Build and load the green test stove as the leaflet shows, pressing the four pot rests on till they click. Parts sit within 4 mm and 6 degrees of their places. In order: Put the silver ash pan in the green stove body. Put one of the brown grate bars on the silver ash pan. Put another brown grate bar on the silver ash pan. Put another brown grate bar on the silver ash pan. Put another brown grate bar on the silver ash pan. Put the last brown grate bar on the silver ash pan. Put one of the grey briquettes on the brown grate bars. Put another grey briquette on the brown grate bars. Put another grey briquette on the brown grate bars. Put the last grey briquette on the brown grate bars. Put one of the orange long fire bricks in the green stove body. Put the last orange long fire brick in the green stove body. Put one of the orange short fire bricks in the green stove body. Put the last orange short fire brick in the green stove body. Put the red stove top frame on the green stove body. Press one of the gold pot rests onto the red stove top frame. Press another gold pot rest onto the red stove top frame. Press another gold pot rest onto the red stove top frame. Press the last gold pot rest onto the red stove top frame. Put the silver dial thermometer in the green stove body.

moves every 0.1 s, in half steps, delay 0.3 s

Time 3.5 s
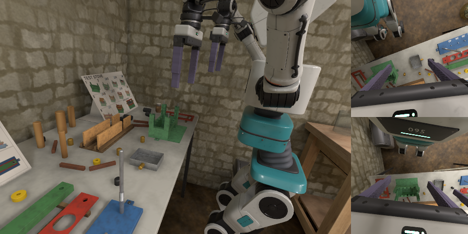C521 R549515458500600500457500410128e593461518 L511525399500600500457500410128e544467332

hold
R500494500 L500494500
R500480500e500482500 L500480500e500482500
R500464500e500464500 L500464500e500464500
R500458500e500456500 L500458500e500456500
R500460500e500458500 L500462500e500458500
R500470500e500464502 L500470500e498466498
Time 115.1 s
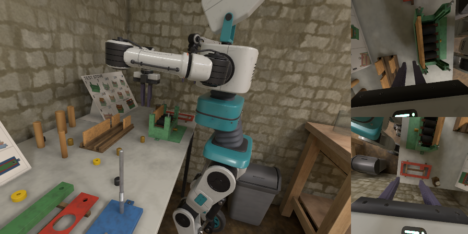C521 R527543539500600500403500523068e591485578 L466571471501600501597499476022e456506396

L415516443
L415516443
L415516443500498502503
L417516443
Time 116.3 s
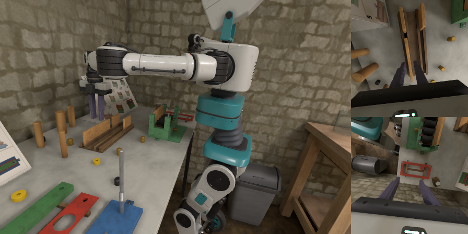C521 R528543539500600500403500523068e591484578 L417582438500600500597500477029e459511376

hold
L500522502
L500546502
L500552502
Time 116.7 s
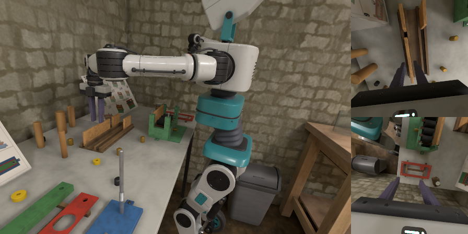C521 R528543539500600500403500523068e591484578 L417585438500600500597500477029e459512376

L500544500
L500524500
L500508500
hold
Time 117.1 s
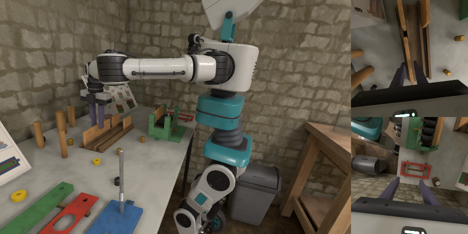C521 R527543539500600500403500523068e591484578 L417594439500600500597500477029e459515377

L500500500498500500471
hold
hold
hold
hold
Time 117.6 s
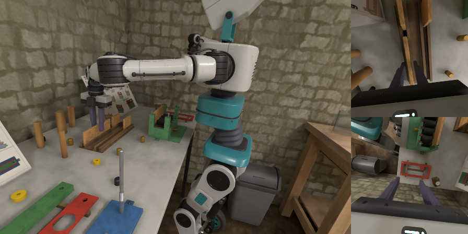C521 R528543539500600500403500523068e591484578 L417596438500600500597500477029e459517377

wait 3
L500474500
L500448500
L505428503
L515422506
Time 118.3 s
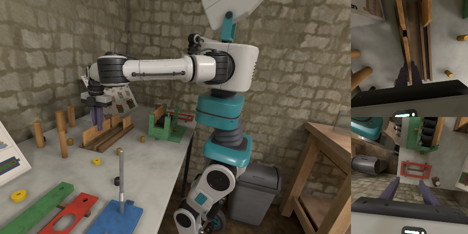C521 R528543539500600500403500523068e591484578 L417596439500600499597500477011e459517378

L539428519
L565440531
L584452537
L590460540
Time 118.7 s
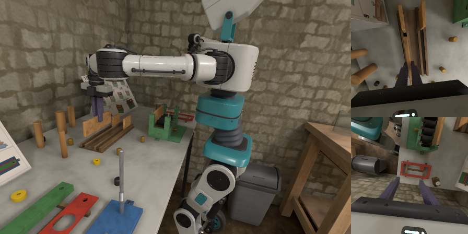C521 R527543539500600500403500523068e591484578 L418582439500600500597500477011e459511376

L593464541e498478512
L593464543
L593462543
L593462543
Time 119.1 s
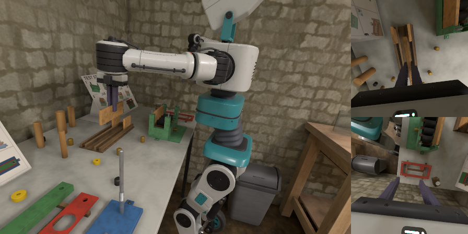C521 R528543539500600500403500523068e591484578 L435571447499600499597501477011e459507376

L595464541
L595464541
L593464541
L593464543
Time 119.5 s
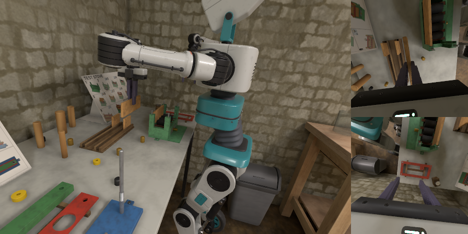C521 R527543539500600500403500523068e591485578 L456563456499600499597501477011e458502382

L593462543
L593464541
L593468541
L590474540
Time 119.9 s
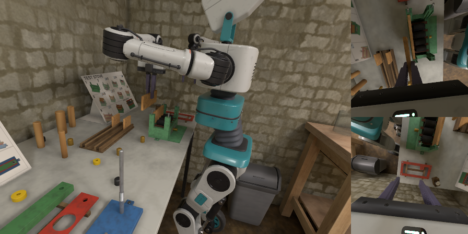C521 R527543539500600500403500523068e591485578 L477555465499600499597501477011e457497394

L578492536
L562516528
L537544517
L515562506e495526511
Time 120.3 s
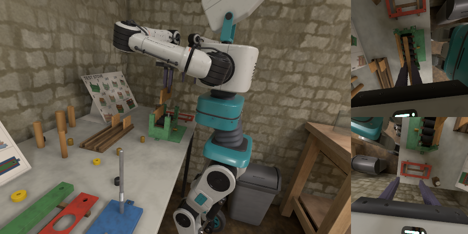C521 R528543539500600500403500523068e591485578 L497549474499600499597501477011e460491411

L502562502e494526503
L500548500
L500526500
R500500500
